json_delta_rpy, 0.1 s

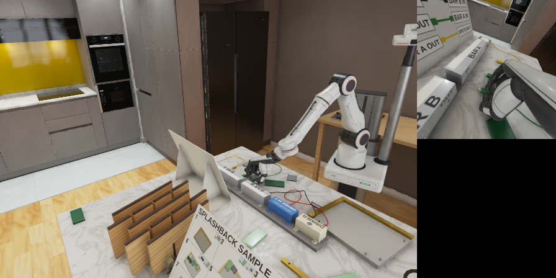R 528 -396 -2, 32 -11 -94, -30 -95 1, 0, tips 25 51 153, 26 82 154, 9 62 93, -14 58 83, -30 58 75. Base. Camera 1623 164 795, -72 -57 -40, -60 80 -4

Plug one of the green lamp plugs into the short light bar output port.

{"arm": {"position": {"x": -0.4, "y": 0.0, "z": 5.3}, "index": {"index_x": 0.1, "index_y": -1.3, "index_z": -0.5}, "little": {"little_x": -0.3, "little_y": 0.4, "little_z": -1.0}}}
